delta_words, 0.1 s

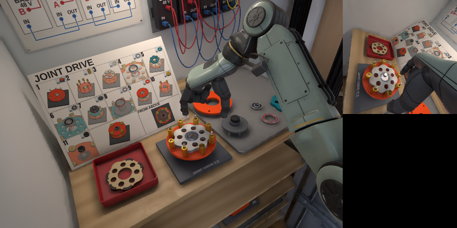R 49 375 474, -2 100 0, -98 -2 20, 58, tips 20 3 149, 19 109 150, 8 53 89, -13 49 80. Base. Camera 504, -7 62 78, 99 11 0

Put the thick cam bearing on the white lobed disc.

R right 27 away 21 cw 9 close 13t500510496i500490495m500500500r500500500 B500500500
